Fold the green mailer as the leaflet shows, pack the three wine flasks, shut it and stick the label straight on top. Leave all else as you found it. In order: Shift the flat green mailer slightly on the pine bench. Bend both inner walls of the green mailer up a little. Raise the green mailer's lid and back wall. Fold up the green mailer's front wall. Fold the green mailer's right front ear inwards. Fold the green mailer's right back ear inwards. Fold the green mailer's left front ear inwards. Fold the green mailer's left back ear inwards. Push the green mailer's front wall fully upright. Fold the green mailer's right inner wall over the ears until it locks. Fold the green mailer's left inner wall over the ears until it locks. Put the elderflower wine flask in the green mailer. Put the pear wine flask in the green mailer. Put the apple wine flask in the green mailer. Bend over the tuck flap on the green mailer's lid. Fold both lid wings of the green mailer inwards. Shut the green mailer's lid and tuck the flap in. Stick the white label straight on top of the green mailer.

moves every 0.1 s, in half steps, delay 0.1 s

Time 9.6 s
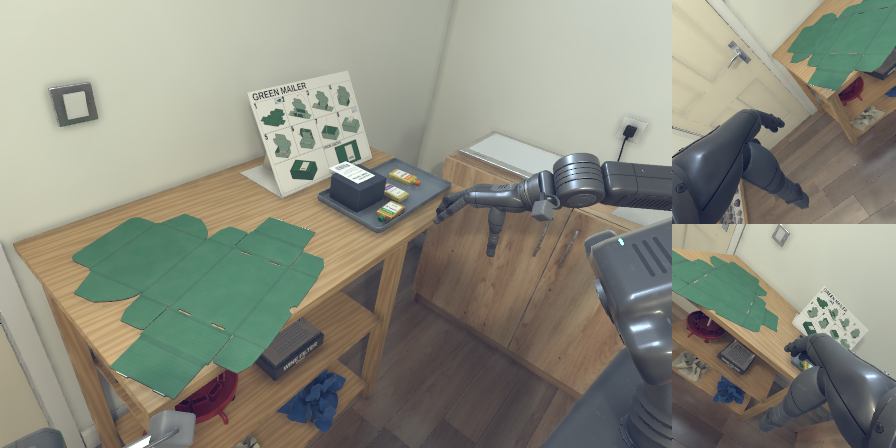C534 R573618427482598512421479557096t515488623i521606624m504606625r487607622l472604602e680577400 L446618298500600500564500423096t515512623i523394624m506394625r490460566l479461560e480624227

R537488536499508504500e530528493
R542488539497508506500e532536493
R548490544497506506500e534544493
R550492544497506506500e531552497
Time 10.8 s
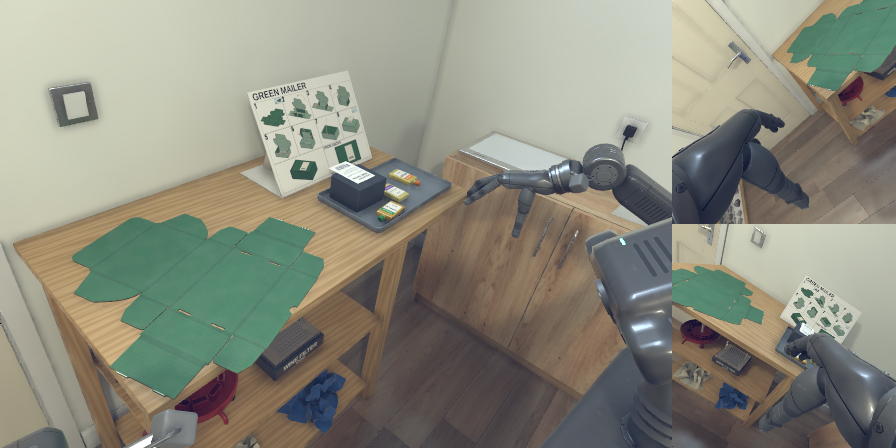C534 R594621448469595500422474557096t515488623i521606624m504606625r487607622l472604602e692613403 L446618298500600500564500423096t515512623i523394624m506394625r490460566l479461560e480624227

R460520500498468502500e453552543
R447514491500466502500e444542546
R439508486504464501500e438530545
R436504482506462499500e434518544
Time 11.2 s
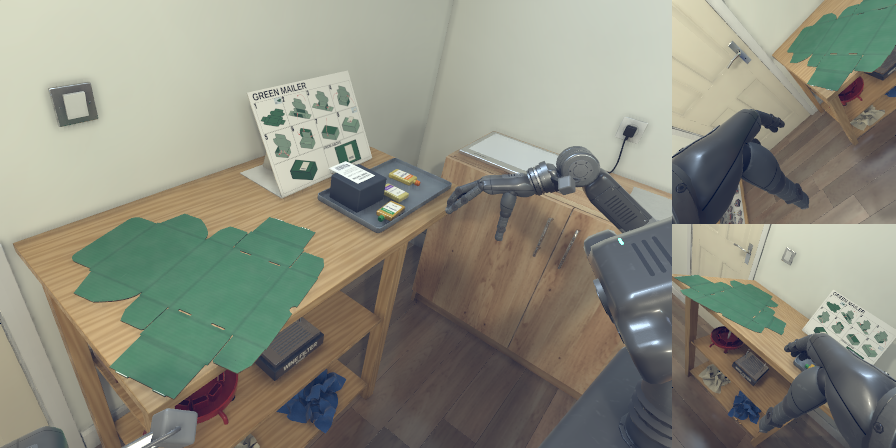C534 R584625447468594491411474537096t515488623i521606624m504606625r487607622l472604602e682625413 L446618298500600500564500423096t515512623i523394624m506394625r490460566l479461560e480624227

R437496478509460497500e430506541
R437492474511462498500e431498537
R440488470513464496500e436490532
R446488471513466496500e441484527
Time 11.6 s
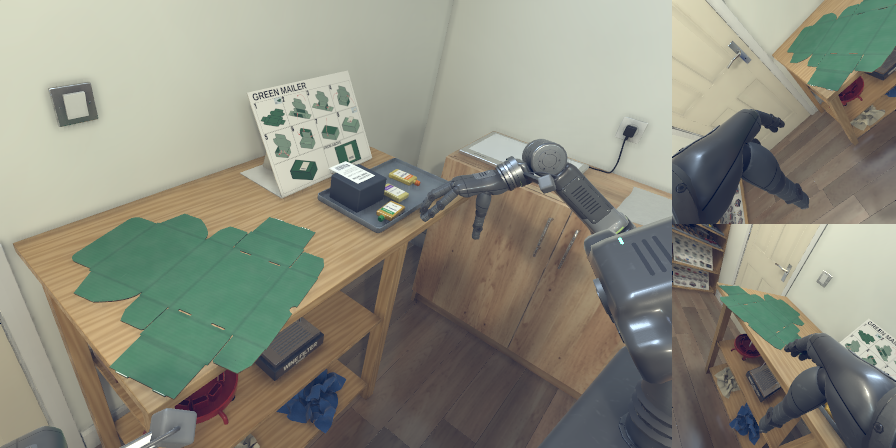C534 R570625442474596488404474507096t515488623i521606624m504606625r487607622l472604602e667627422 L446618299500600500564500423096t515512623i523394624m506394625r490460566l479461560e480624227

R454484474513470496500e446482522
R461486476513476496500e455478517
R469486477511480496500e464478512
R479488482509482497500e470482509
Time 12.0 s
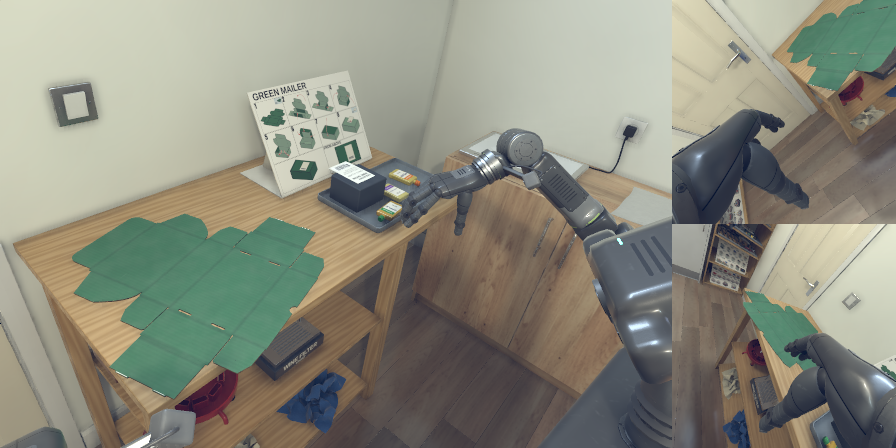C534 R560622437480598493404479484096t515488623i521606624m504606625r487607622l472604602e655623427 L446619298500600500564500423096t515512623i523394624m506394625r490460566l479461560e480624227

R484490487506486499500e477486506
R489494490504492499500e485490504
hold
hold
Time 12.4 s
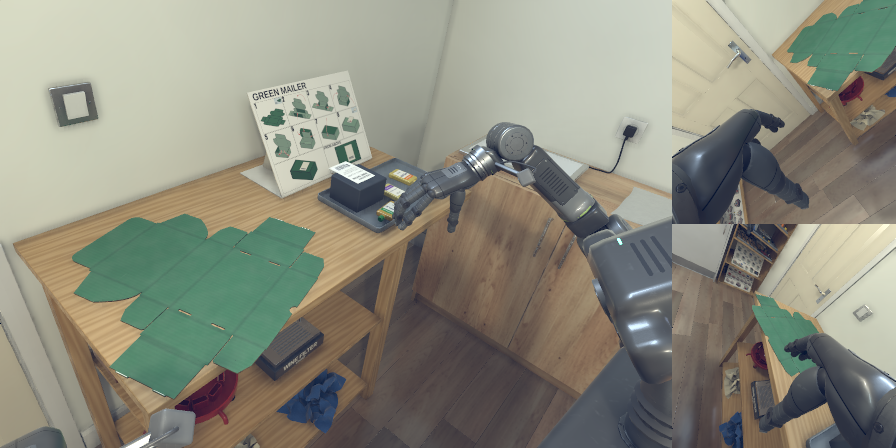C534 R556621434482598495405481475096t515488623i521606624m504606625r487607622l472604602e649620429 L446618298500600500564500423096t515512623i523394624m506394625r490460566l479461560e480624227

hold
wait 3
R504496499
hold
hold
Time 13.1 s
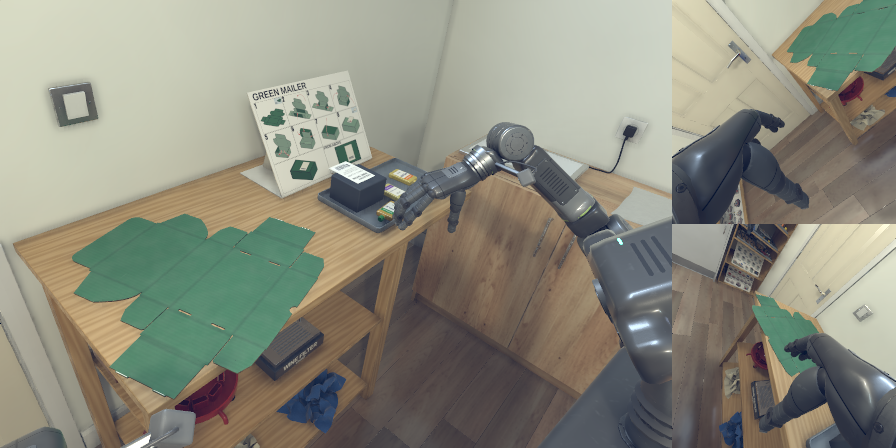C534 R557620434482598495405481475096t515488623i521606624m504606625r487607622l472604602e650620429 L446619298500600500564500423096t515512623i523394624m506394625r490460566l479461560e480624227

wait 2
L502500502
L501504504502498500500
L499506508
L498510514504498499500e497510506
L499514520504496499500e494516509
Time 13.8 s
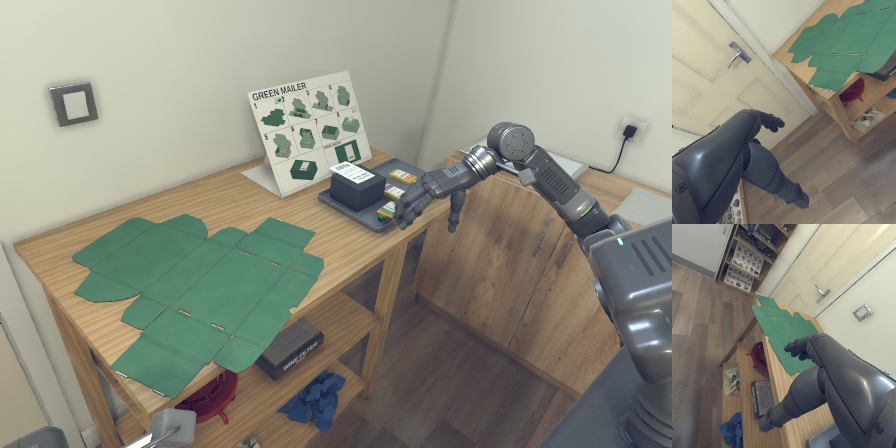C534 R557620434482598495405481475096t515488623i521606624m504606625r487607622l472604602e650620429 L446620300500600501565500424096t515512623i523394624m506394625r490460566l479461560e480625227

L498516524506496499500e494520511
L499520530506498499500e491522517
L500522536508498499500e491522519
L503520545508498499500e489522520
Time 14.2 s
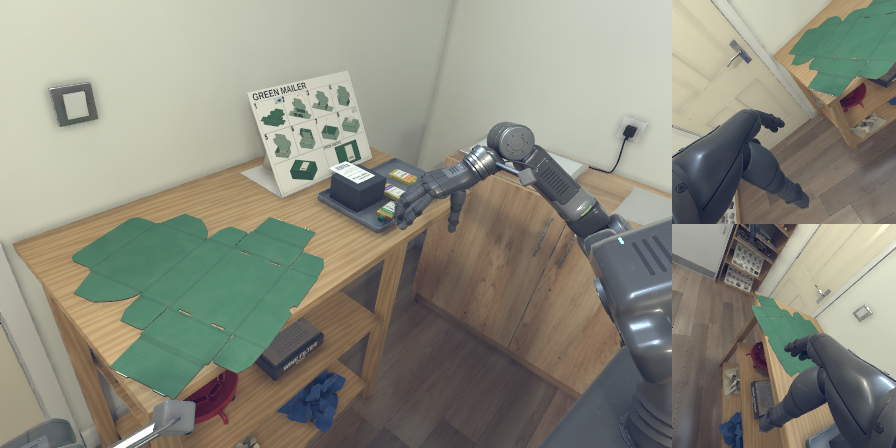C534 R557620434482598495405481475096t515488623i521606624m504606625r487607622l472604602e650620428 L445624305502600505567502425096t515512623i523394624m506394625r490460566l479461560e479629230

R502498498 L506520552508500499500e488520522
L509518558510502500500e485522530
L514516565510502502500e484522534
L519516572510504504500e481518540
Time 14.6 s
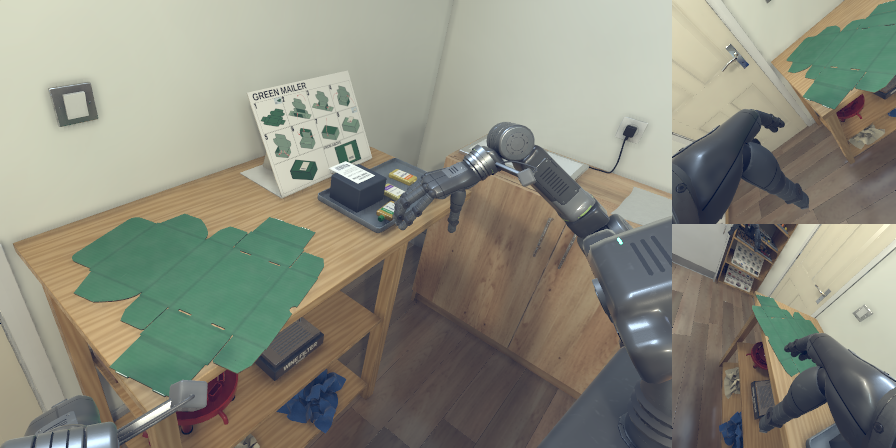C534 R557620434482598495405481475096t515488623i521606624m504606625r487607622l472604602e650620429 L446629317502599511567507426096t515512623i523394624m506394625r490460566l479461560e476633235

L524510577510506504500e481512542
L530506578510508504500e481508543
L536500581509508506500e481500543
L540500579509510508500e481496543
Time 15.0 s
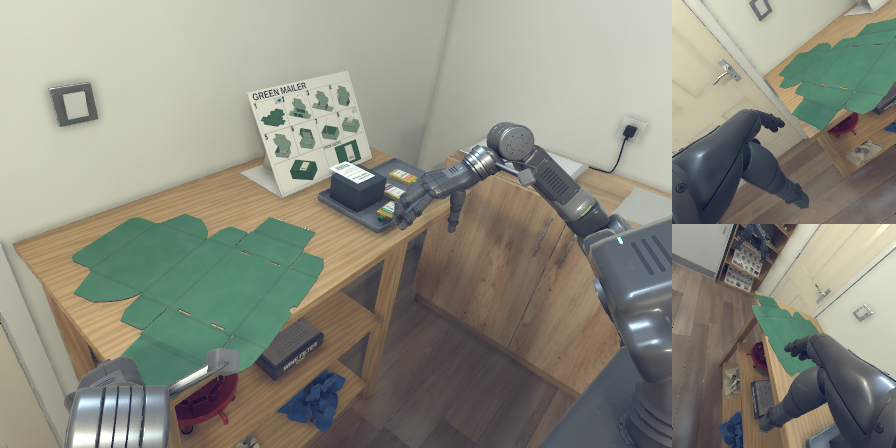C534 R557620434482598495405481475096t515488623i521606624m504606625r487607622l472604602e650620428 L450632333501598517563513424096t515512623i523394624m506394625r490460566l479461560e472635245

L542496576509512509500e481492543
L545494570509512509500e483488542
L548492567509512509500e485482540
L547490560507512509500e488478539
